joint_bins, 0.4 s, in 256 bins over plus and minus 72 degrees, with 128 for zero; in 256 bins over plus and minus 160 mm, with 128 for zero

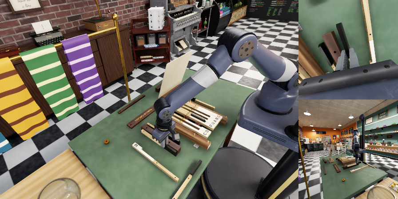R joints -57 65 59 0 55 -122, 378 488 71, 0 0 -100, 2 100 0, 10. Torso joints 575. Base. Camera 85 858 712, 56 -56 -61, -74 -67 -6

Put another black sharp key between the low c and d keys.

137 104 160 128 120 119 0 128 128 128 128
